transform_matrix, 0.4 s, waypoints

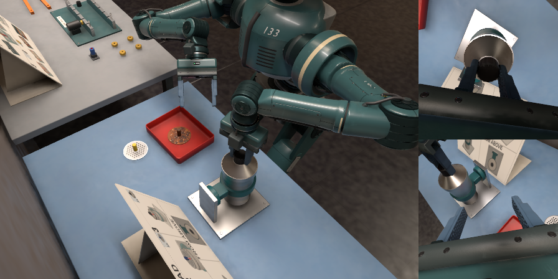R 366 64 250, 38 66 -64, 87 -50 0, 80. L 354 261 208, 0 -1 -100, -36 93 -1, 35. Base. Camera 723 687 928, -35 -55 -76, -85 53 0
right matrix: 0.322 0.866 0.384 0.366 0.558 -0.501 0.662 0.064 0.765 0.001 -0.644 0.250; gripper: 0.080
left matrix: -0.932 -0.361 -0.001 0.354 -0.361 0.932 -0.006 0.261 0.003 -0.006 -1.000 0.208; gripper: 0.035
base: 0.000 0.000 0.000

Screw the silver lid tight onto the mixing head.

right matrix: 0.323 0.866 0.383 0.367 0.558 -0.501 0.662 0.064 0.764 0.000 -0.645 0.250
left matrix: -0.864 0.503 -0.002 0.356 0.503 0.864 -0.002 0.261 0.001 -0.003 -1.000 0.210; gripper: 0.000
